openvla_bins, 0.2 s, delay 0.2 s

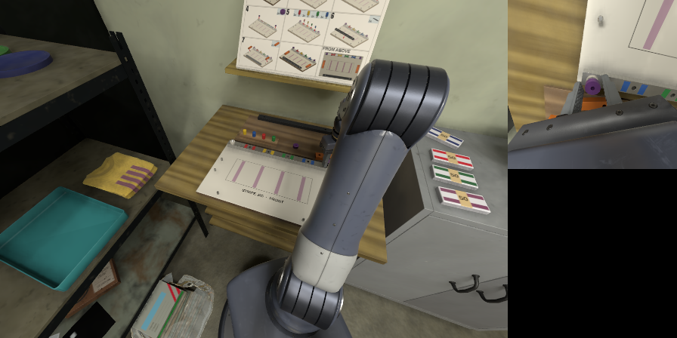R 287 -23 736, 1 65 76, -99 12 -9, 35. Base. Camera 601, 0 -65 -76

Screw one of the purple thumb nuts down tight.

128 128 128 128 129 131 0 128 128 128
